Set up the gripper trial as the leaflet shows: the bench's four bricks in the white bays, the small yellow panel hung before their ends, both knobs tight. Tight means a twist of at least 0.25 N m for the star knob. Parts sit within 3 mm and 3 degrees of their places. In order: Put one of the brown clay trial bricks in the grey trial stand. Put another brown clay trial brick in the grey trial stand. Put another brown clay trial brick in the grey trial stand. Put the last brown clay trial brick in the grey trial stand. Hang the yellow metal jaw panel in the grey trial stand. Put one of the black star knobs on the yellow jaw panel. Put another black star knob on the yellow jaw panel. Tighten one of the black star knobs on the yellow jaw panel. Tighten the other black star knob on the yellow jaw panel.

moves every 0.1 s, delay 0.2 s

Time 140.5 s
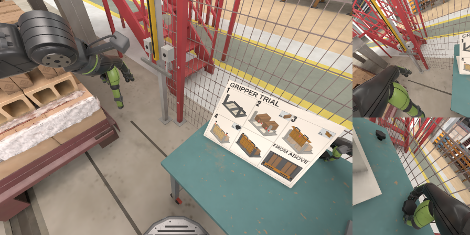C550 R667661332500600500515500599038t515519624i523572625m506573625r490540563l479539557e624576258 L461576338516599499497500400096t515512623i524394624m507394626r490460566l479461560e381536284 E500550

R499494499m500491498r500500497l500500498
R499486499r500501497l500500498
R499469500
R499454500r500501498l500501498
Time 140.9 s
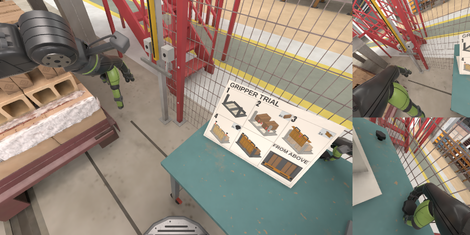C550 R667660332500600500515500599038t515519624i523571625m506573625r490540560l479539554e624576257 L461576338516599499497500400096t515512623i524394624m507394626r490460566l479461560e381536284 E500550

R500446499
R499445499
R499444500r500501499l500501499
R500445500
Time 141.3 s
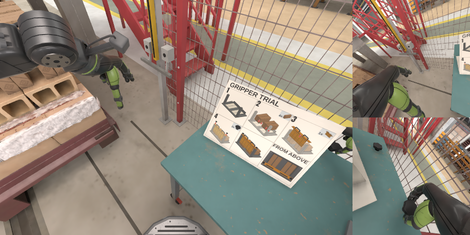C550 R667641332500600500515500599038t515520624i524571625m506573625r490541557l478540552e629564250 L461576338516599499497500400096t515512623i524394624m507394626r490460566l479461560e381536284 E500550

R500445500
R499445500500501500500r499501499l500501499
R499445500
R499445499
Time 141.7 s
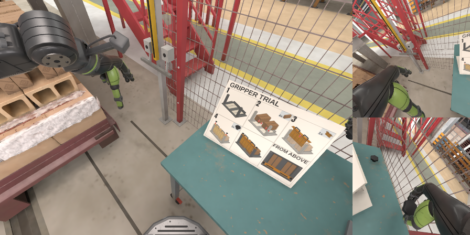C550 R667615332500600500515500599038t515520624i524571625m506573625r490542556l478541551e631554242 L461576338516599499497500400096t515512623i524394624m507394626r490460566l479461560e381536284 E500550

R499446499
R497445500
R490446501500499500500
R482449502500497500500
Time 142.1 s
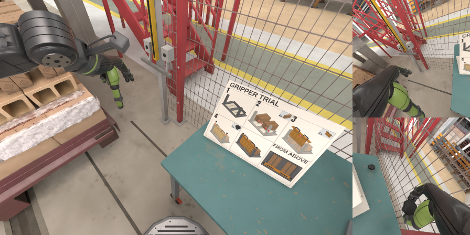C550 R667595332500600500515500599038t515520624i524571625m506573625r489542556l478542551e631552241 L461576338516599499497500400096t515512623i524394624m507394626r490460566l479461560e381536284 E500550

R471457503500495500500
R461466504500494500500
R453477505500492500500
R449486505500491500500
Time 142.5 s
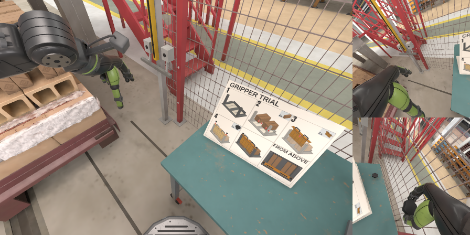C550 R657575333500600500510500600038t515520624i524571625m506573625r489542556l478542551e631551243 L461576338516599499497500400096t515512623i524394624m507394626r490460566l479461560e381536284 E500550

R447494505500491501500
R446497505500491501500
R446498505500491501500e500499505
R446499505500491501500e499499508
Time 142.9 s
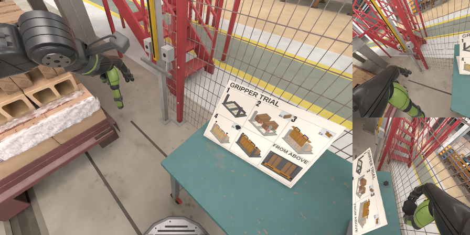C550 R635570336501600500497500600038t515520624i524571625m506573625r489542556l478542551e631550243 L461576338516599499497500400096t515512623i524394624m507394626r490460566l479461560e381536284 E500550

R445499505500491501500e498499511 Le501499500
R446499505500491500500
R447497505501491500500
R446499505500491501500
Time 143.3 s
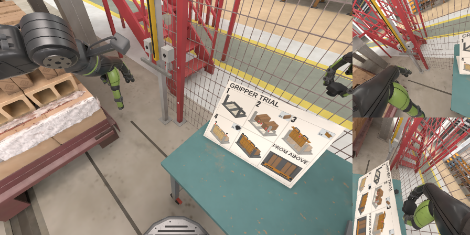C550 R609570339501600500481500598038t515520624i524571625m506573625r489542556l478542551e630550248 L461576338516599499497500400096t515512623i524394624m507394626r490460566l479461560e381536284 E500550

R446499505500491501500
R446499505500491500500
R446499505500491500500e491500529
R446498505501491501500e489498530
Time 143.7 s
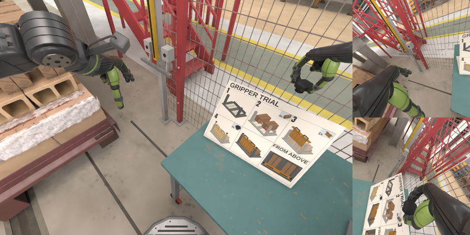C550 R589570341500600500470500595038t515520624i524571625m506573625r489542556l478542551e629551255 L461576338516599499497500400096t515512623i524394624m507394626r490460566l479461560e381536284 E500550

R446498505501491501500e487499532
R448499504500491501500e484501534
R455498503500492500500e484500530
R466498502500494500500e487500523
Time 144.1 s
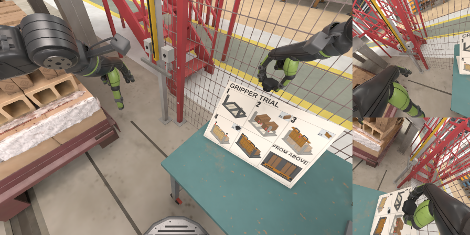C550 R566571344500600500457500590038t515520624i524571625m506573625r489542556l478542551e624551268 L461577338516599499497500400096t515512623i524394624m507394626r490460566l479461560e381536284 E500550

R481499501e492500513
Re498500504
R500498498
hold
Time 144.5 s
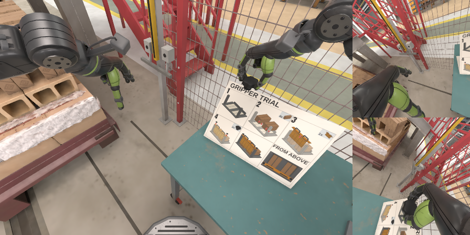C550 R554571345500600500451501587038t515520624i524571625m506573625r489542556l478542551e619551278 L461577338516599499497500400096t515512623i524394624m507394626r490460566l479461560e382536283 E500550

hold
hold
R500499499
R500500499
hold
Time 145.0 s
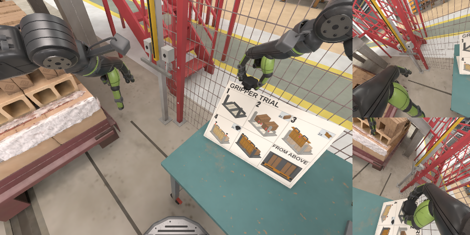C550 R554571345500600500451500587038t515520624i524571625m506573625r489542556l478542551e619551278 L461577338516599499497500400096t515512623i524394624m507394626r490460566l479461560e382536284 E500550

hold
hold
B500501499
B500503496
B500506490
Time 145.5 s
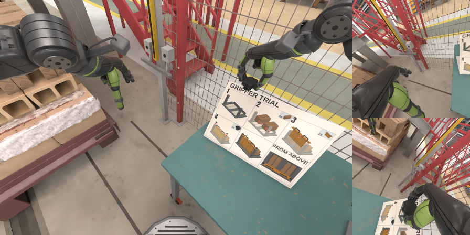C550 R554571345500600500451500587038t515520624i524571625m506573625r489542556l478542551e619552278 L461577338516599499497500400096t515512623i524394624m507394626r490460566l479461560e382536283 E500550

B500509485
B500513480
B501516476
B501519471
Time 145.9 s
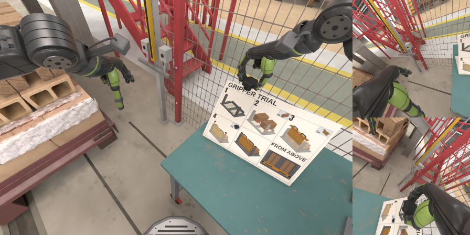C550 R554571345500600500451500587038t515520624i524571625m506573625r489542556l478542551e619552278 L461577338516599499497500400096t515512623i524394624m507394626r490460566l479461560e381536283 E500550

B501522466
B501525461
B501529456
B501531452
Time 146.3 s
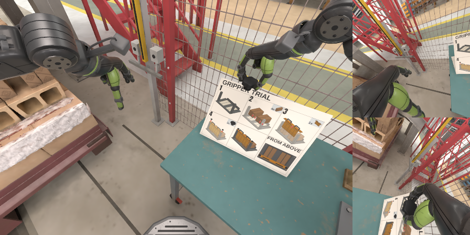C550 R554571345500600500451500587038t515520624i524571625m506573625r489542556l478542551e619552278 L461577338516599499497500400096t515512623i524394624m507394626r490460566l479461560e381536283 E500550

B502533448
B502536444
B502539441
B503541437
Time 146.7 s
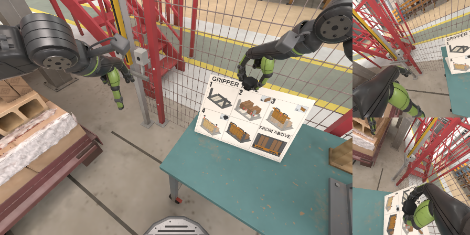C550 R554571345500600500451500587038t515520624i524571625m506573625r489542556l478542551e618552275 L461577338516599499497500400096t515512623i524394624m507394626r490460566l479461560e381536286 E500550

B503543433
B503545430
Rt500517496i500492498m499490497r500501500 B503547428
B504548426
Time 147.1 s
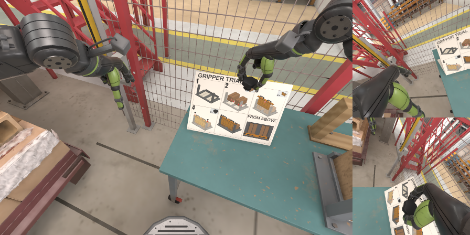C550 R554571345500600500451500587038t515520624i524571625m506573625r489542556l478542551e619552278 L461577338516599499497500400096t515512623i524394624m507394626r490460566l479461560e381536284 E500550

B504550423
B504552419
B504553418
B505553418
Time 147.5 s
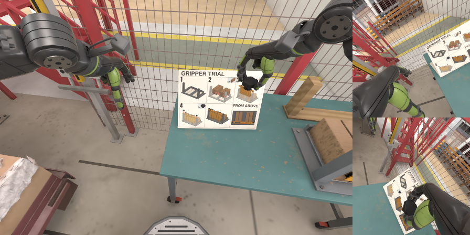C550 R554571345500600500451500587037t515519624i524571625m506573625r490543556l478542551e619552278 L461577338516599499497500400096t515512623i524394624m507394626r490460566l479461560e381536284 E500550

B505555415
B505555415
B505556414
B505555415
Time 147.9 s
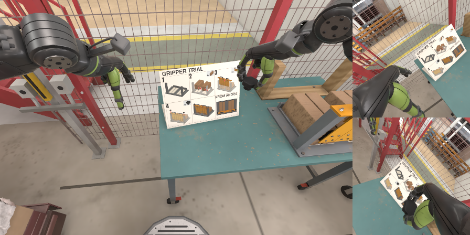C550 R554571345500600500451500587037t515519624i524571625m506573625r490543556l478542551e619552278 L461577339516599499497500400096t515512623i524394624m507394626r490460566l479461560e382536284 E500550

B505555414
B505555414
B504556414
B504554416
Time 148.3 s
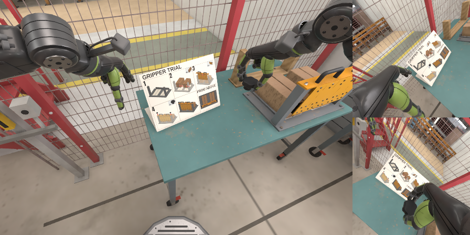C550 R554571345500600500451500587037t515519624i524571625m506573625r490543556l478542551e619552278 L461577339516599499497500400096t515512623i524394624m507394626r490460566l479461560e382536284 E500550

B505554417
B505553419
B504552419
B504550422
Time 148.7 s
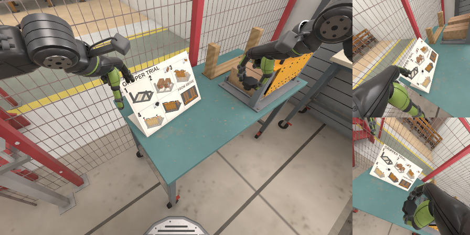C550 R554571345500600500451500587037t515519624i524571625m506573625r490543556l478542551e619552278 L461577339516599499497500400096t515512623i524394624m507394626r490460566l479461560e382536284 E500550

B504549424
B504547427
Rt502518497 B503545430
B503544432
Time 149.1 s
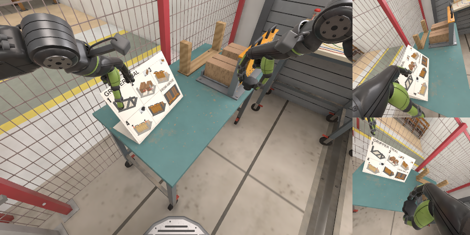C550 R554571345500600500451500587037t515519624i524571625m506573625r490543556l478542551e619552278 L461577338516599499497500400096t515512623i524394624m507394626r490460566l479461560e382536284 E500550

B503541436
B502539440
B502537442
B502535446
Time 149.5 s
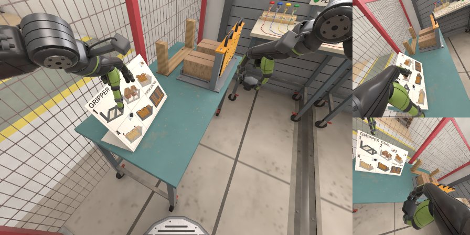C550 R554571345500600500451500587037t515519624i524571625m506573625r490543556l478542551e619552278 L461577338516599499497500400096t515512623i524394624m507394626r490460566l479461560e382536284 E500550

B502532451
B501529456
R501499499 B501526460
B501523464
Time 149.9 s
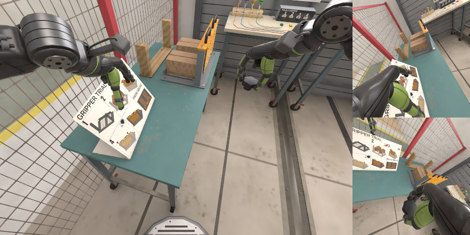C550 R554571345500600500451500587037t515519624i524571625m506573625r490543556l478542551e619552278 L461577338516599499497500400096t515512623i524394624m507394626r490460566l479461560e382536284 E500550

B501520468
B501517473
B500514479
B500511483
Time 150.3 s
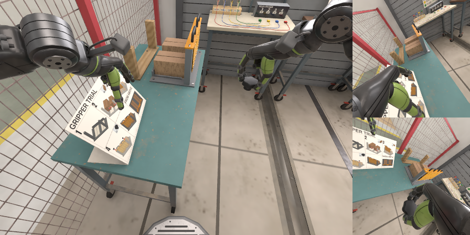C550 R554571345500600500451500587037t515519624i524571625m506573625r490543556l478542551e619552278 L461577338516599499497500400096t515512623i524394624m507394626r490460566l479461560e382536284 E500550

B500507488
B500504493
hold
hold
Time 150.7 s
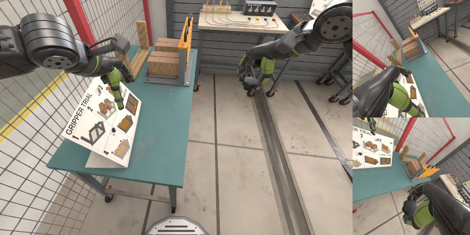C550 R554571345500600500451500587037t515519624i524571625m506573625r490543556l478542551e620552278 L461577338516599499497500400096t515512623i524394624m507394626r490460566l479461560e382536284 E500550

hold
hold
hold
L486499501500500501500t500497501i500504501m500503500
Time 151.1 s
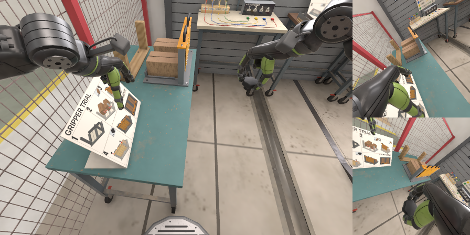C550 R554571345500600500451500587037t515519624i524571625m506573625r490543556l478542551e619552278 L461577338516599499497500400096t515512623i524394624m507394626r490460566l479461560e381536283 E500550

L471498504t500489501i500512501m500512499
L458498506500500502500t500488501i500513501m500511500
L451498508500500502500t500488500i500511500m500512500
L448498509501499503500t500490500i500509500m500511500
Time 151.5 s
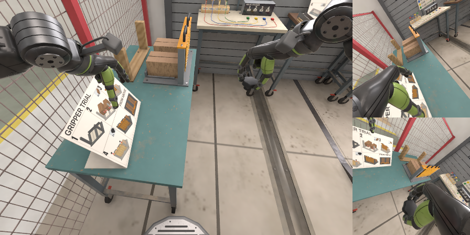C550 R554571345500600500451500587037t515519624i524571625m506573625r490543556l478542551e619552277 L455577339515599499497500400094t515508624i524400626m507398625r490460566l479461560e378537280 E500550

L447498509501499503500t500492501i500504500m500505500l500500499
L448498509500500503500t500496500i500503500m500503500l501500500e489506477
L448498509500500503500t500489500i500504500m500504500l500500499e491504479
L448497508500499503500t501478497i499510499m499511498r500500497l500500498e493504482
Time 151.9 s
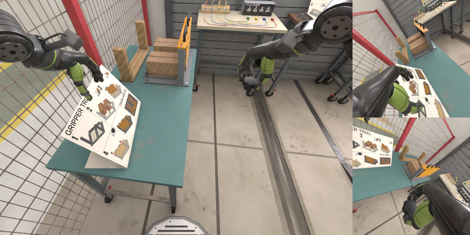C550 R554571345500600500451500587037t515519624i524571625m506573625r490543556l478542551e619552278 L434576344511599500498500400066t515493625i524413626m507412625r490460566l479461559e371542268 E500550

L448497508500499503500t500497500i500503500m500503500r500499500l500500501e495503486
L448498509500499503500t500509500i500497500m500497500l500500501
L448499509501500503500m500495501r500500502
L448503508501500503500r500500501
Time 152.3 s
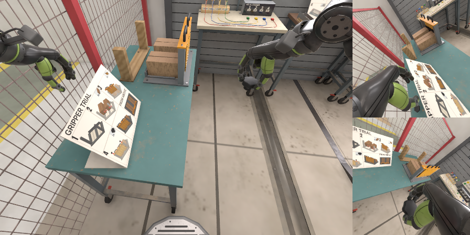C550 R554571345500600500451500587037t515519624i524571625m506573625r490543556l478542551e619552278 L411576349507600499499499400043t515478624i523420625m506420624r490460564l479461558e368544260 E500550

L450507508500499503500
L455517508500499503500
L461529507500500503500
L472540504
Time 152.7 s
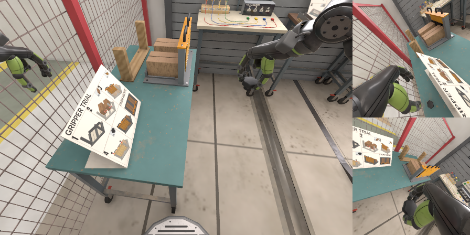C550 R554571345500600500451500587037t515519624i524571625m506573625r490543556l478542551e619552278 L385578354503600500499500400062t515491624i524415625m506415625r490460566l478461560e367546257 E500550

L482547502501499502500
L492550501
L498552500
L501551499e500507505
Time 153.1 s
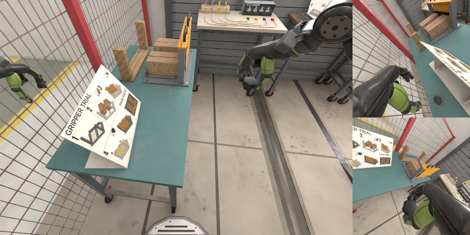C550 R554571345500600500451500587037t515519624i524571625m506573625r490543556l478542551e619552278 L375594356501600500499500400062t515491624i524415625m506415625r490460566l478461560e367549256 E500550

L501551499e502506508
L501552499
L501552499
L501552499
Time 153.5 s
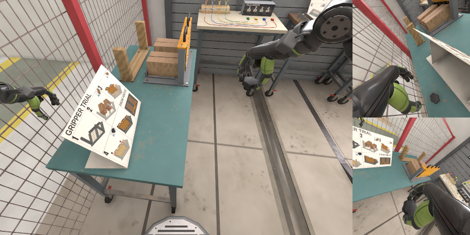C550 R554571345500600500451500587037t515519624i524571625m506573625r490543556l478542551e619552278 L374618356500600500500500400062t515491624i524415625m506415625r490460566l478461560e367553258 E500550

L501550500
L500542500
L500532499
L501517498
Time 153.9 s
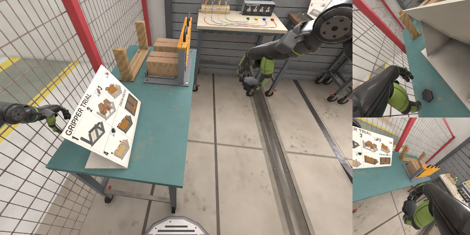C550 R554571345500600500451500587037t515519624i524571625m506573625r490543556l478542551e619552278 L374641356501600500500500400062t515491624i524415625m506415625r490460566l478461560e369559264 E500550

hold
L500498499500500501500
hold
hold
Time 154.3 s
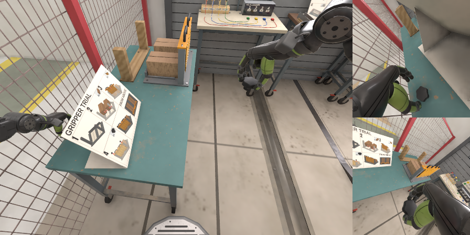C550 R554571345500600500451500587037t515519624i524571625m506573625r490543556l478542551e619552277 L374650356501600500500500400062t515491624i524415625m506415625r490460566l478461560e371563267 E500550

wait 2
L501498500
L502498501e502496504
Le501498504
hold
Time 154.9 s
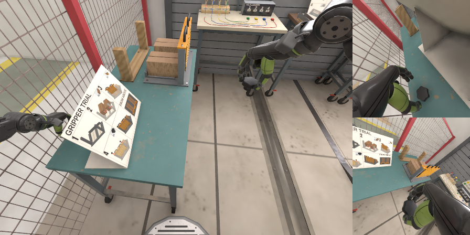C550 R554571345500600500451500587037t515519624i524571625m506573625r490543556l478542551e619552278 L374650356500600500500500400062t515491624i524415625m506415625r490460566l478461560e371563267 E500550

L501499498
hold
L501505498
L502518498501498500500
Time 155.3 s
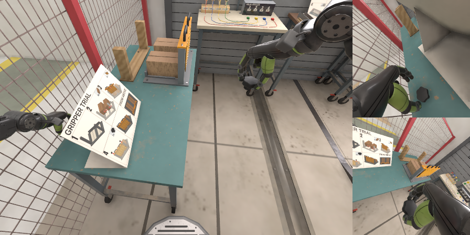C550 R554571345500600500451500587037t515519624i524571625m506573625r490543556l478542551e619551278 L374649356500600500500500400062t515491624i524415625m506415625r490460566l478461560e371561267 E500550

L502524498501497500500
L502521498
L501517499
L501516499
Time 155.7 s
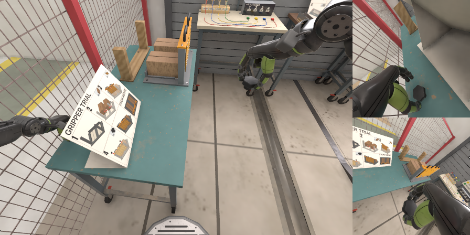C550 R554571345500600500451500587037t515519624i524571625m506573625r490543556l478542551e619551278 L374656356500600500502500400062t515491624i524415625m506415625r490460566l478461560e373564270 E500550

L500512499
hold
hold
hold
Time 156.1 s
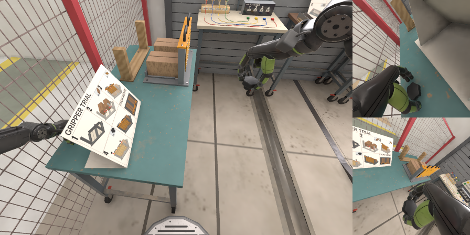C550 R554571345500600500451500587037t515519624i524571625m506573625r490543556l478542551e619551278 L374664356500600500503500400062t515491624i524415625m506415625r490460566l478461560e375568272 E500550

L501500499t500488500i500512500m500512500
L501501499
L501501499t500488500i500512500m500512500
L501501499t500499500i500501500m500501500
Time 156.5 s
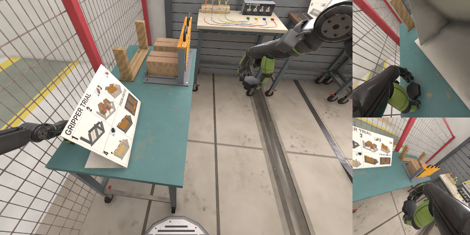C550 R554571345500600500451500587037t515519624i524571625m506573625r490543556l478542551e619551278 L375664356500600500503500400050t515486625i524421626m506421626r490460566l478461560e375569272 E500550

Lt500493499i500502500m500503499r500500499l501500499
Lt501486497i499505499m500505498r500500497l501500497
Lt501484496i499507498m500507497
Lt501483496i499510498m500510497r500500497l501500497
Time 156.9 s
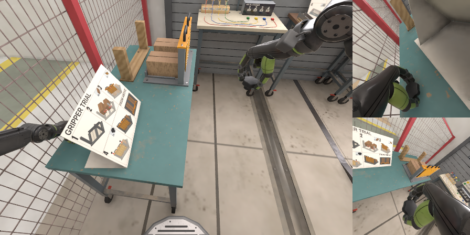C550 R554571345500600500451500587037t515519624i524571625m506573625r490543556l478542551e619551278 L374665356500600501503501400040t515481624i524426626m506426625r490460565l479461558e375569272 E500550

Lr500500497l501499497
Lt501483497m500510498
L501498499r500500497l500500498
L501493499l500500498
L501486499m500509498r500499497l500500498
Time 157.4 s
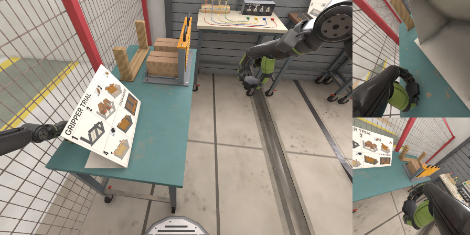C550 R554571345500600500451500587037t515519624i524571625m506573625r490543556l478542551e619551278 L375665356500600501503501400039t515480624i524427625m506426625r490460561l479460555e375569272 E500550

L501472499e493484493
Rt500518496i498492498m501491497 L501458498e490477488
L501449498r500499498l500499499
L501448498
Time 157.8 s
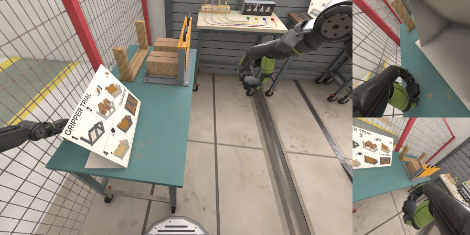C550 R554571345500600500451500587037t515519624i524571625m506573625r490543556l478542551e619551278 L375659356500600501502501400039t515481624i524428625m506427625r490459558l479460552e373566270 E500550

L501448499
L501447499r499498499l500499499
L502447499
L502447499
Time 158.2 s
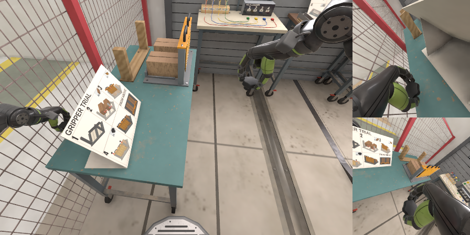C550 R554571345500600500451500587038t514519624i524571625m507573625r490543556l478542551e619552278 L375638356500600501503501400039t515481624i524427625m506427625r490458556l479459551e369557262 E500550

L501448499
L501447499499500499500
L501448499
Rt502517497i499492499 L501448499e501489499
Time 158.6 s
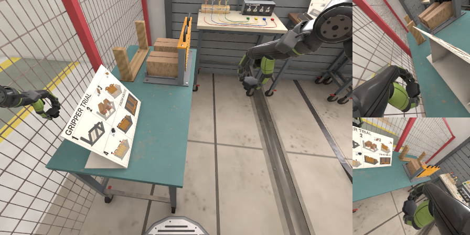C550 R554571345500600500451500587038t514519624i524571625m507573625r490543556l478542551e619552278 L375615356499600501502501400039t515481624i524428625m506427625r490457556l478458551e367553257 E500550

L504448498e501488501
L508448498500501500500e502488504
L517452497500504500500
L526455496500506500500
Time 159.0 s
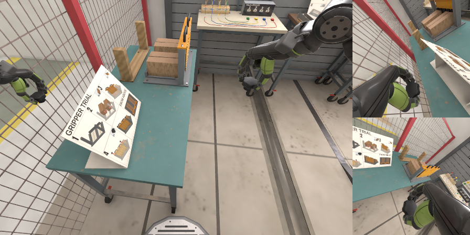C550 R554571345500600500451500587038t515519624i524571625m507573625r490543556l478542551e619552278 L375593356500600500503500400039t515481624i524428625m506427625r490457556l478458551e366549256 E500550

L536465495500508500500
L544475495500510500500
L548485494500511500500
L551492493500512500500
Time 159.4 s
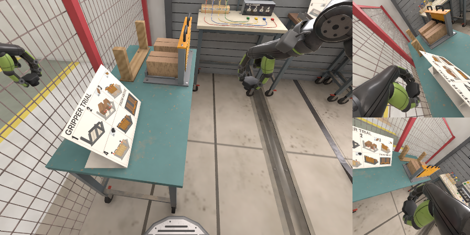C550 R554571345500600500451500587038t515519624i524571625m507573625r490543556l478542551e619551278 L385574355500600501494501400039t515481624i524428625m506427625r490457556l478458551e367544258 E500550

L552497492499512500500
L552498493499512500500
L552498493500512500500e506492514
L551499493500512499500
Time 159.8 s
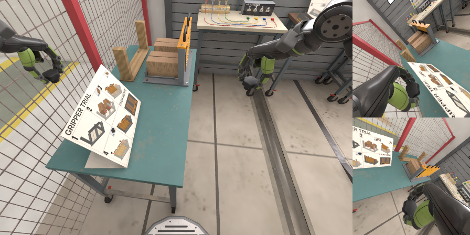C550 R554571345500600500451500587038t515519624i524571625m507573625r490543556l478542551e619551278 L407570352500600500477500403039t515481624i524428625m506427625r490457556l478458551e369543262 E500550

L551498493500512499500
L550499493500512500500
L543498494500510500500
L533499495500508500500
